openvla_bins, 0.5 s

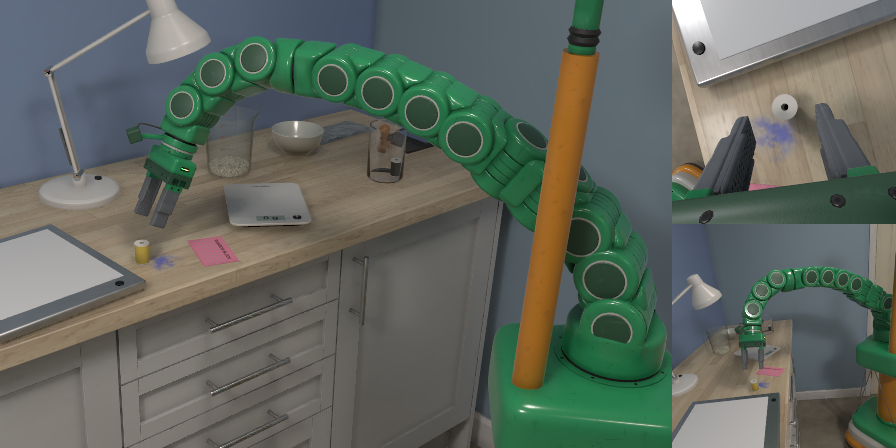R -345 -17 1695, -39 91 12, -60 -36 71, 54. Camera 793, 5 -91 -41

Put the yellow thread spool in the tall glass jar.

122 142 130 128 128 128 132
